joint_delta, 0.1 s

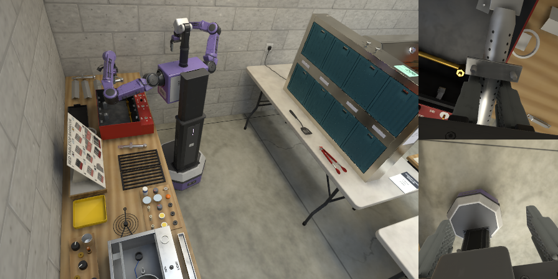R joints 151 28 31 95 -12 -89 57, 509 -212 325, 0 0 -100, 0 -100 0, 94. L joints 149 103 48 124 -37 -140 -14, 364 425 234, 1 -1 -100, 100 -5 1, 23. Torso joints 695. Base. Camera -1409 928 1444, 53 -48 -70, -56 -82 14

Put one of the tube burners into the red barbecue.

R500500500500499500500500 L447561570539540426421487 B500500500
